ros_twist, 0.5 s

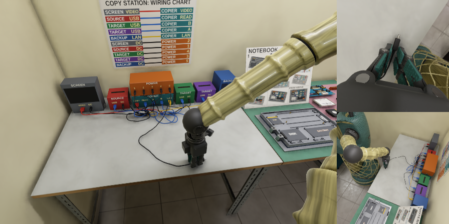R 468 -256 820, 0 -10 -99, -100 1 0, 16. Base. Head -18 40. Camera 131 -27 1412, 73 -24 -64, -31 -95 0

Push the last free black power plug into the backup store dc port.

twist: {linear: {x: 0.000, y: -0.001, z: 0.019}, angular: {x: 0.00, y: 0.00, z: 0.00}}
gripper: {position: 0.009}
cmd_vel: {linear: {x: 0.000, y: 0.000}, angular: {z: 0.000}}
head: {pan: 0.00, tilt: 0.00}
